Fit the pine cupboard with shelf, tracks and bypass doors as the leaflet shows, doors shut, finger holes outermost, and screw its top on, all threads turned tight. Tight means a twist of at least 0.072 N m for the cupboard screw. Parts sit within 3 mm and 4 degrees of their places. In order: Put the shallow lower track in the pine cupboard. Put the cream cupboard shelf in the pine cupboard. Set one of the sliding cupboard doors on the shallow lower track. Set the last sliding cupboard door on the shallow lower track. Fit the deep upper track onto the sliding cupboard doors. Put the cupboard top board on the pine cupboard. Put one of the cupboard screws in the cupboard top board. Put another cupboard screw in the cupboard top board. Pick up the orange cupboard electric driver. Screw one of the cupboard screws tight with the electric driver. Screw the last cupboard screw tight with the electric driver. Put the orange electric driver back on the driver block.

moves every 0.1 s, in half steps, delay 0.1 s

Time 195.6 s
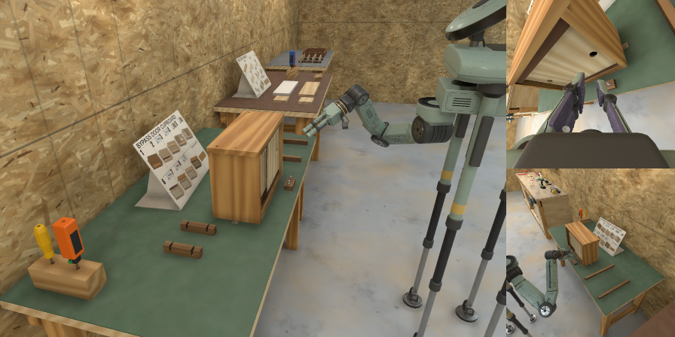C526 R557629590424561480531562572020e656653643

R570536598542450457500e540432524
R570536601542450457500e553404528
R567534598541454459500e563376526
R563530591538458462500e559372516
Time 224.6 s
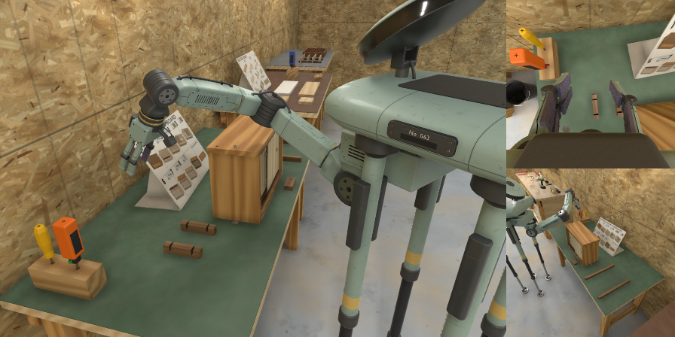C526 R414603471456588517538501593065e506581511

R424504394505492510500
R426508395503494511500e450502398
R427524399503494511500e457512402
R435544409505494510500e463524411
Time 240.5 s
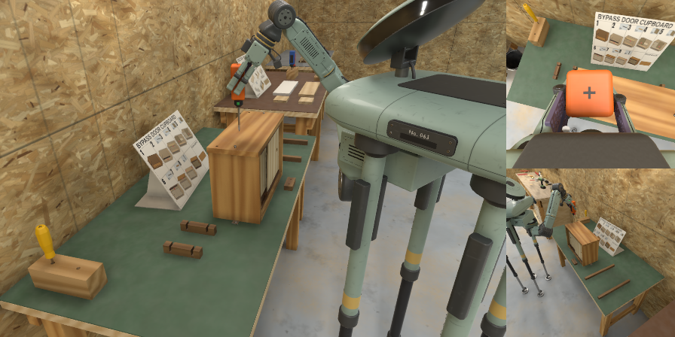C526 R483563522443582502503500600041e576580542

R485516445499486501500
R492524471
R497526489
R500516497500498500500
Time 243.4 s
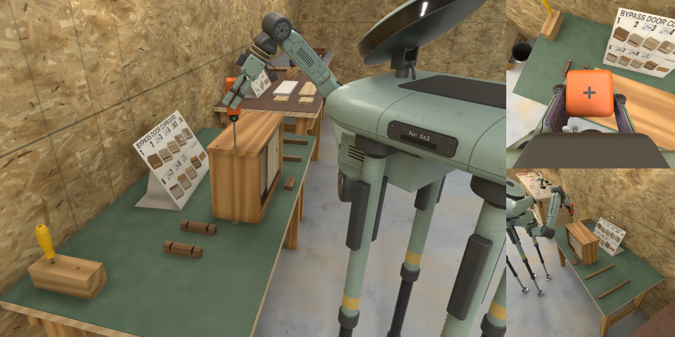C526 R481571512444583495494501600041e572584543

hold
hold
hold
R499510501
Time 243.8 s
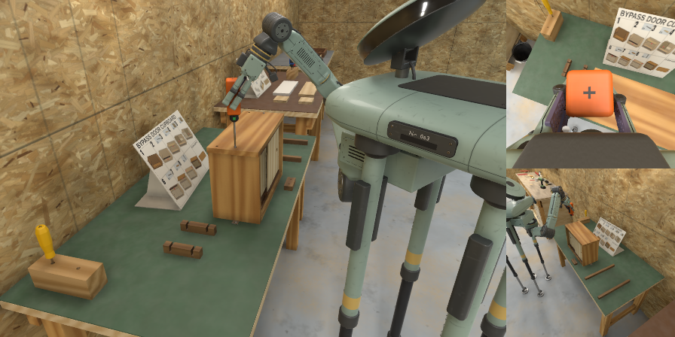C526 R481571512444582496494501600041e572584543

hold
hold
hold
R500510500
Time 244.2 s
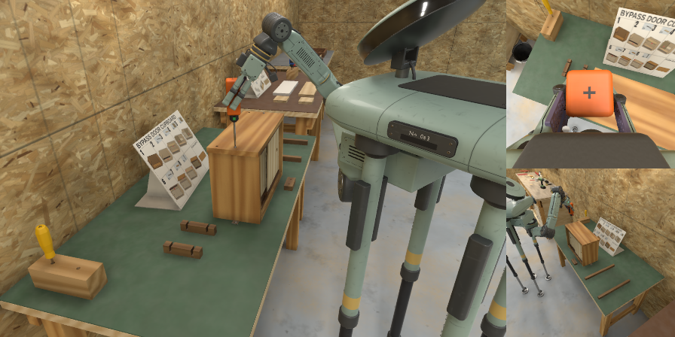C526 R481571512444583495494501600041e572584543

hold
hold
hold
R499510501
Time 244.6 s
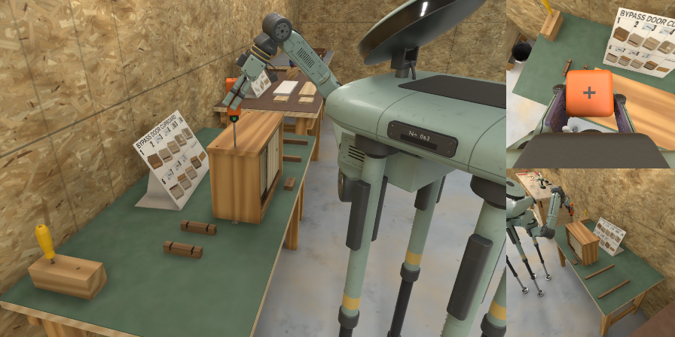C526 R481571512444582496494501600041e572584543

hold
hold
hold
R500510500
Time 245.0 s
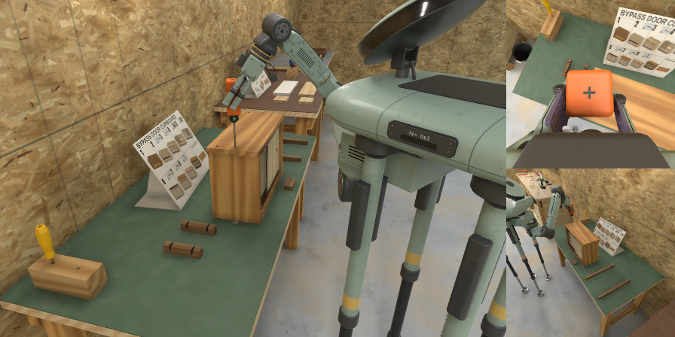C526 R481571512444583495494502600041e572584543

hold
hold
R499510501
hold
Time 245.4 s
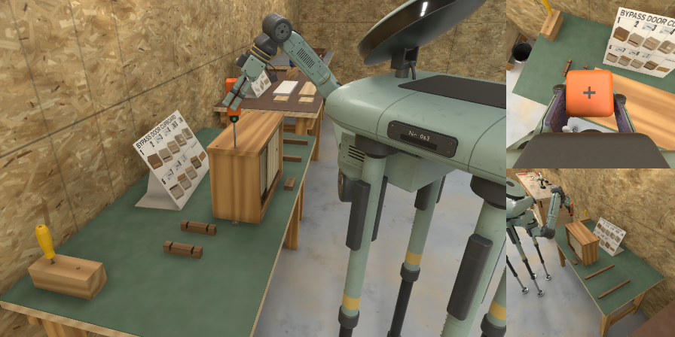C526 R481571512444582495494501600041e572585543

hold
R500510500
hold
hold
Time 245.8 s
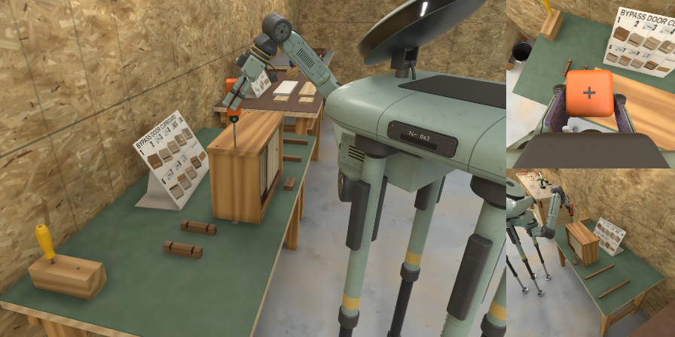C526 R480572512444582495494501600041e573585543

R500510500500502497500
hold
hold
R499510501
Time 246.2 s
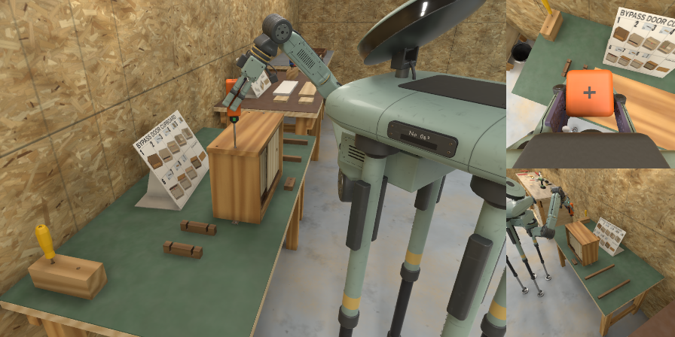C526 R481572512443582496494501600041e573585543

hold
hold
hold
hold
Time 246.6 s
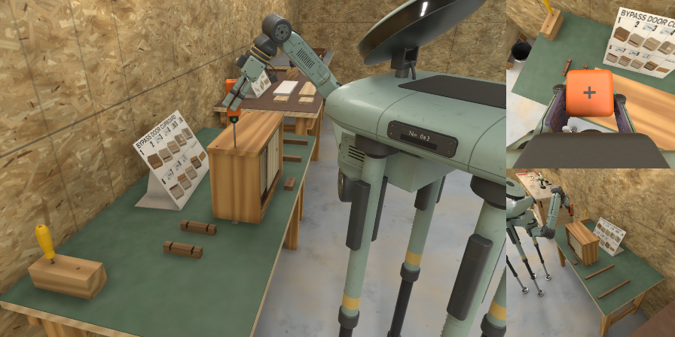C526 R480572511444583495493501600041e572585543

hold
hold
hold
hold
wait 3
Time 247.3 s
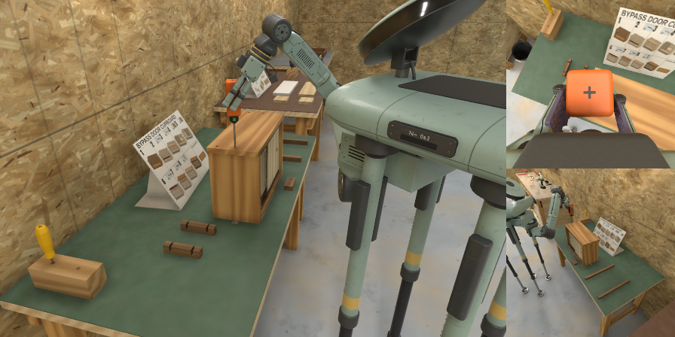C526 R481572511444582495493501600041e572585543

R499494501
R496474499
R480448487499506499500
R459426467500508503500
R433432440500510506500e442424462
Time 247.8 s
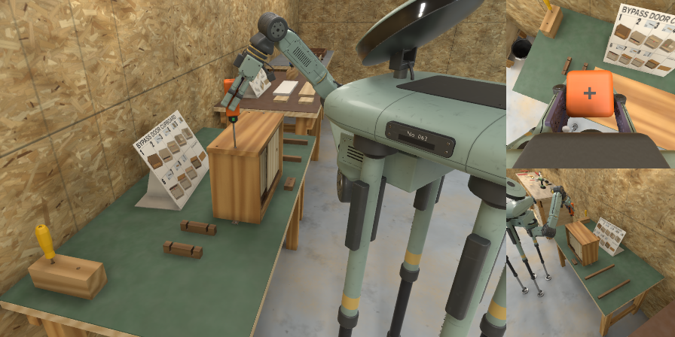C526 R478570512446584495494502600042e569582542

R404480427501510501500e431440460
R390496425500510500500e401462460
R395494422500510503500e378488460
R397498417500510503500e378494452
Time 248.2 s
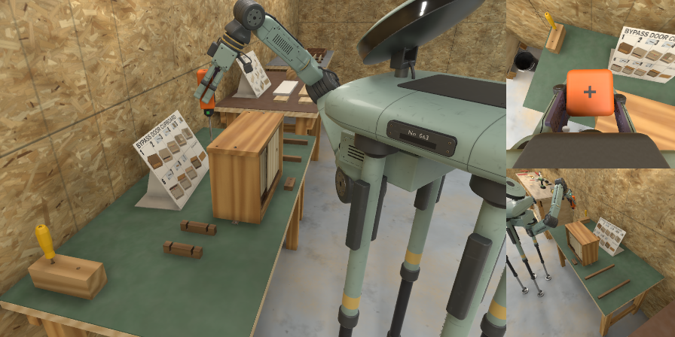C526 R459562497445584499501502600041e552568533

R392508419500510503500e379502445
R395524422500510503500e393508444
R401540424500510503500e398524446
R407554430500508503500e412530451
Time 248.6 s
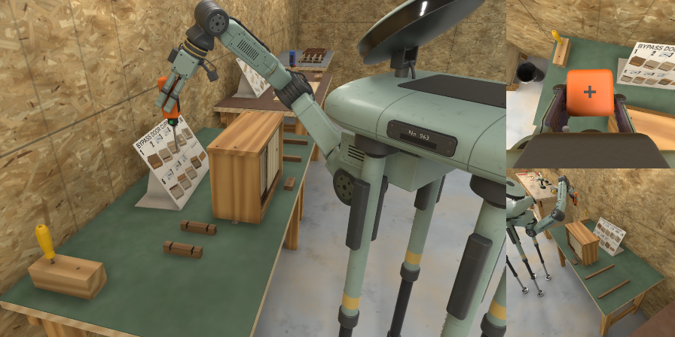C526 R436564480445583504509502600041e526568522

R408568431499508501500e425528452
R413572435499508501500e436522451
R411574431499508501500e436524443
R410572432500508503500e426544436
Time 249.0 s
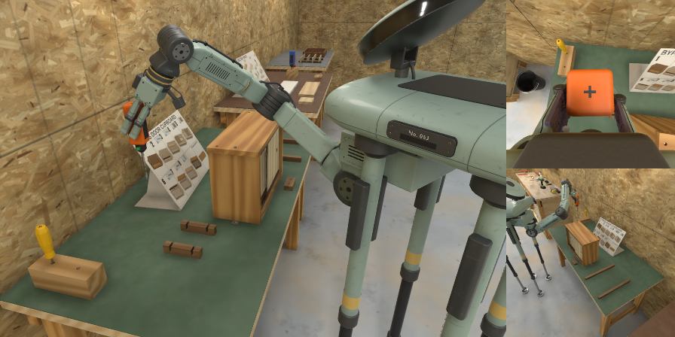C526 R417578465445583507516502599041e509574510

R411572434500508503500
R414574434500508500500
R414572434500508500500
R413572432500508503500
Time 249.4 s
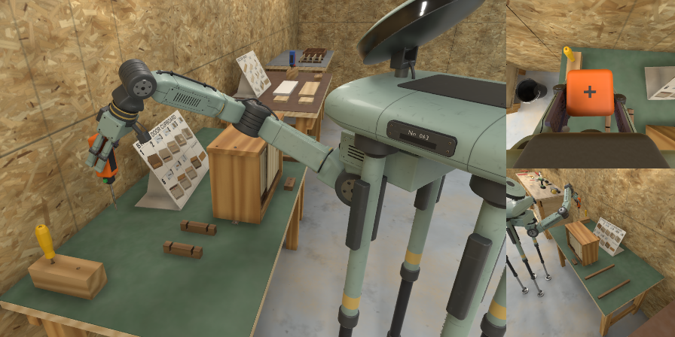C526 R397594451446583511522502597041e494582495

R416570435500508503500
R429564444500506503500
R443558455500506503500
R461552472e487520450
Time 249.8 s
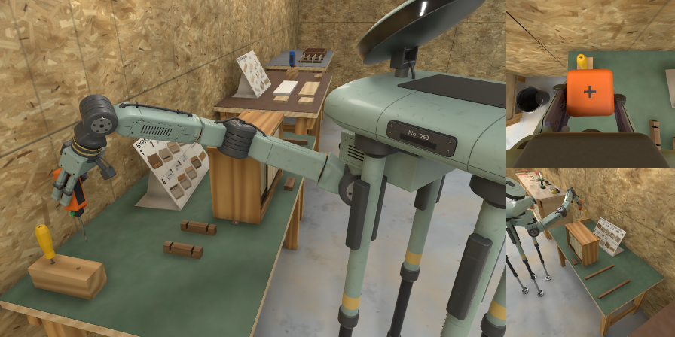C526 R379609437447583514528502596041e485590473

R480550484
R491542495
R499536499
R500518500
